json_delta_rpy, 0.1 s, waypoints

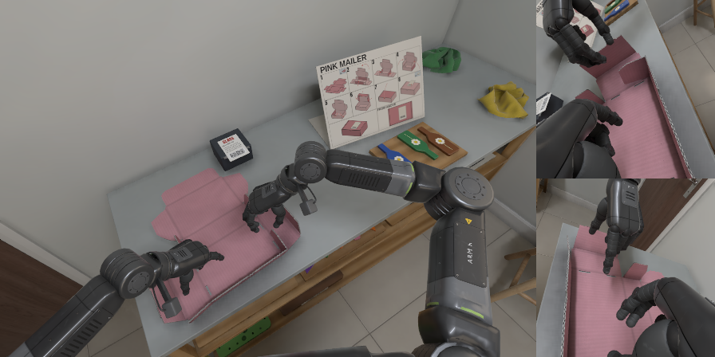R 507 -147 906, -7 8 -99, 45 89 4, 35, tips 14 22 124, 24 72 126, 7 71 125, -10 40 66, -22 39 59. L 495 42 865, 1 0 -100, -27 96 -1, 69, tips 16 10 124, 15 -104 124, 6 -43 74, -10 -41 66, -21 -39 59. Base. Camera 164 -11 1561, 56 -26 -78, -51 -86 -8

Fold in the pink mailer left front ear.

{"right": {"position": {"x": -15.8, "y": 3.7, "z": -13.9}, "rotation": {"roll": 1.2, "pitch": 2.9, "yaw": -13.1}, "thumb": {"thumb_x": 0.1, "thumb_y": 0.1, "thumb_z": 0.0}, "index": {"index_x": 0.0, "index_y": -0.8, "index_z": 0.0}, "middle": {"middle_x": 0.0, "middle_y": -0.4, "middle_z": 0.0}, "ring": {"ring_x": 0.0, "ring_y": 0.0, "ring_z": -0.3}, "little": {"little_x": 0.2, "little_y": 0.1, "little_z": -0.8}}, "left": {"position": {"x": -58.9, "y": 58.9, "z": 1.1}, "rotation": {"roll": 0.2, "pitch": 0.2, "yaw": 2.4}, "grip": 0.75, "thumb": {"thumb_x": -1.0, "thumb_y": 2.2, "thumb_z": -0.3}, "index": {"index_x": -0.4, "index_y": -1.9, "index_z": -0.7}, "middle": {"middle_x": 0.0, "middle_y": 0.0, "middle_z": 0.1}, "ring": {"ring_x": 0.0, "ring_y": 0.0, "ring_z": -0.8}, "little": {"little_x": 0.2, "little_y": 0.0, "little_z": 0.0}}, "base": {"forward": -0.1, "left": 0.2, "turn_left": 0.0}}
